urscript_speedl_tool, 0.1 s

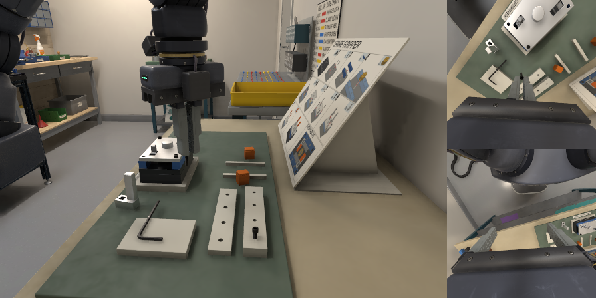R -372 -54 212, 0 100 0, 31 0 95, 110. L -56 152 413, 0 100 0, 82 0 58, 7. Base. Camera 266, 0 36 93, 100 1 0

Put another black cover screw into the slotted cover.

speedl(in_tool([0.000, 0.000, 0.000, 0.00, 0.00, 0.00]), a=5) # right
rq_move(0) # right
speedl(in_tool([0.213, -0.091, -0.002, -0.04, -0.02, 0.31]), a=5) # left
rq_move(254) # left
set_base([0.000, 0.000, 0.00])
